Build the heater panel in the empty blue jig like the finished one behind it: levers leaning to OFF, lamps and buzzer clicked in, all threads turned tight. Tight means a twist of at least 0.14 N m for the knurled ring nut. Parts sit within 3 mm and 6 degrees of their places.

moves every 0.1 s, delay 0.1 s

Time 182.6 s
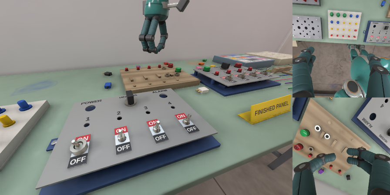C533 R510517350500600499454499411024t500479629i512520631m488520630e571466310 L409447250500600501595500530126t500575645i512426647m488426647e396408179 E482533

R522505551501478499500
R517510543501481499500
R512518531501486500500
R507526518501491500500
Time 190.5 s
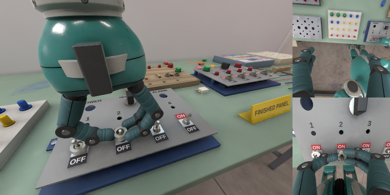C533 R489536276504600500595496532012t500485629i512513631m488514631e553478309 L409447250500600501595500530126t500575645i512426647m488426647e396408179 E482533

R500503500
hold
hold
R500501500500513500500
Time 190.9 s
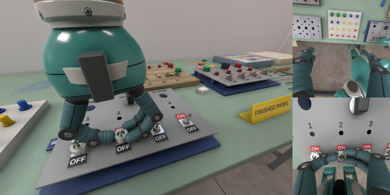C533 R489537276504600500595496532012t500485629i512513631m488514631e553478309 L409447250500600501595500530126t500575645i512426647m488426647e396408179 E482533

R500501501500527500500
R500501501500542500500
R501501501500553500500
R501501501500558501500
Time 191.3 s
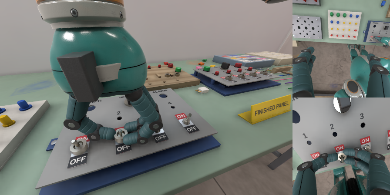C533 R489537276504600499600496495011t500485629i512513631m488514631e554480309 L409447250500600501595500530126t500575645i512426647m488426647e396408179 E482533

R501501501500559501500
R501500501500559500500
R501500500500559500500
R501501500500560500500
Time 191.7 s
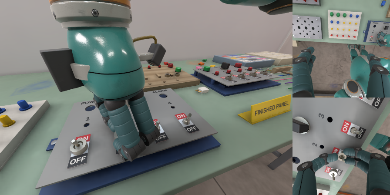C533 R490537276501600496559496420012t500485629i512513631m488514631e556484308 L409447250500600501595500530126t500575645i512426647m488426647e396408179 E482533

R501501500500560500500
R501500500500559500500
R501500500500559500500
R501500500500560501500
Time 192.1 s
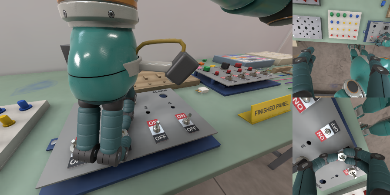C533 R490537276498600497463496407012t500485629i512513631m488514631e558489307 L408447250500600501595500530126t500575645i512426647m488426647e396408179 E482533

R501500499500559501500
R501500499500560500500
R501501499500559500500
R500500499500560500500
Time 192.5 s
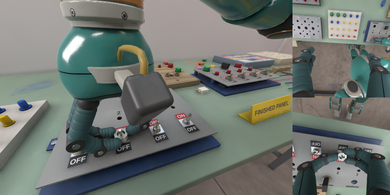C533 R490537276496600500404496471012t500485629i512513631m488514631e558495305 L408447250500600501595500530126t500575645i512426647m488426647e396408179 E482533

R500500499500559500500t500501499m500495497e496510495
R500500499500558500500e497498500
R500500499500557501500e497490504
R500500499500557501500e497488505
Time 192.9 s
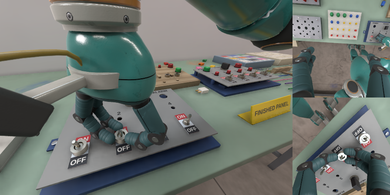C533 R490537275498600503417496556012t500485629i512513631m488514631e556495305 L409448250500600501595500530126t500575645i512426647m488426647e396408179 E482533

R500500500500557500500e496485505
R500500500500558500500e496477507
R500500500500558501500e497477507
R500500500499559501500
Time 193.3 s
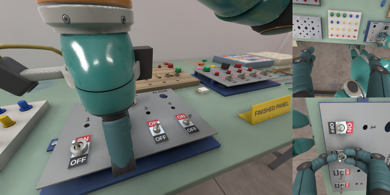C533 R490537275501600504489496599012t500484629i512513631m488514630e554487307 L409448250500600501595500530126t500575645i512426647m488426647e396408179 E482533

R500500500499558501500e497504499
R500500500500549500500
R500500500500536500500t500502500m500497499
R500500499500522500500t500501500i500499500m500499500
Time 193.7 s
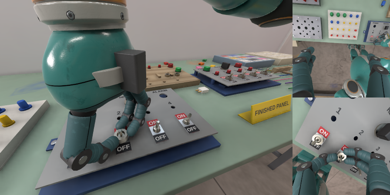C533 R490537276503600502562496579012t500484629i512512631m488513630e554489307 L408447250500600501595500530126t500575645i512426647m488426647e396408179 E482533

Rt500499500i500501500m500501500
Rt500498500i500502500m500502500
Rt500497500i500504500m500503500
R500500500i500503500
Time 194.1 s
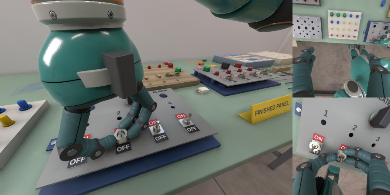C533 R490537275504600502572496570015t500482630i512514631m488515630e553490307 L409447250500600501595500530126t500575645i512426647m488426647e396408179 E482533

hold
hold
R500500500500499500500i500502500m500501500
R500499500499489502500
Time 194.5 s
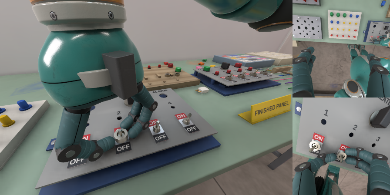C533 R489537275504600502571496570019t500481630i512517631m488517630e553490307 L408447250500600501595500530126t500575645i512426647m488426647e396408179 E482533

R501499500498476503500i500501500m500501500
R501499500498461502500
R501500500499448500500
R500500500500442500500
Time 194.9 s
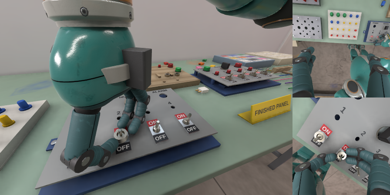C533 R490537275500600500523500597020t500480630i512518631m488517631e556487307 L409447250500600501595500530126t500575645i512426647m488426647e396408179 E482533

R501500500500441500500t500501500
R501499500500441500500
R501500501500440499500
R500500501500441499500
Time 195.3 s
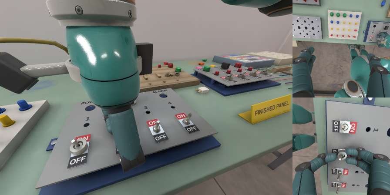C533 R490537275500600500439500579019t500481630i512518631m488517631e556483309 L409447250500600501595500530126t500575645i512426647m488426647e396408179 E482533

R500500501500440500500
R500500500500441500500
R500500500500441499500
R500500501500440499500
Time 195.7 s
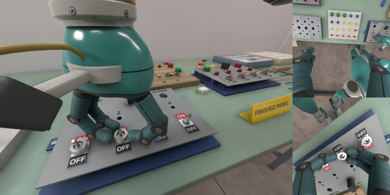C533 R490537276500600500400500501019t500481630i512518631m488517631e556479309 L409447250500600501595500530126t500575645i512426647m488426647e396408179 E482533

R500500501500441500500
R500500501500441500500
R500500501500441499500
R499500501500441499500
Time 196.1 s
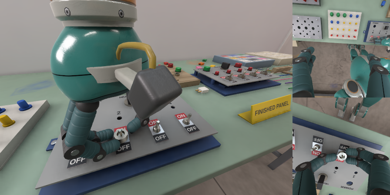C533 R490537276500600500437500423019t500481630i512518631m488517631e556476310 L409447250500600501595500530126t500575645i512426647m488426647e396408179 E482533

R499500500500441500500e498489500
R499500500500441500500
R499499500500441500500
R499501499500441499500
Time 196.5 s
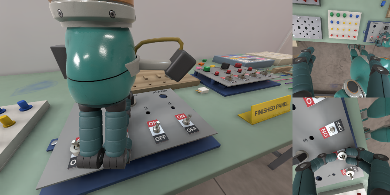C533 R490537276500600500521500402019t500481630i512518631m488517631e555472310 L409448250500600501595500530126t500575645i512426647m488426647e396408179 E482533

R500500500501441499500
R499500500500440500500
R500500499500441500500
R500500499500440500500
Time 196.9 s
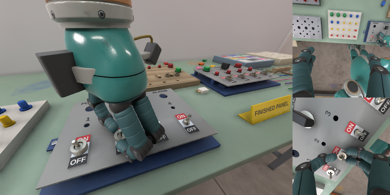C533 R489537276500600500589500455019t500481630i512518631m488517631e555470310 L409448250500600501595500530126t500575645i512426647m488426647e396408179 E482533

R500500500500441499500
R500500500500450499500
R500500499500462500500
R500500499500478500500
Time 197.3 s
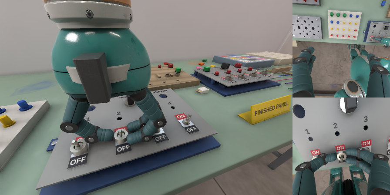C533 R489537275500600500596500528019t500481630i512518631m488517631e554468310 L408448250500600501595500530126t500575645i512426647m488426647e396408179 E482533

R500500500500492500500
hold
hold
Rt500505500i500495500m500495500
hold
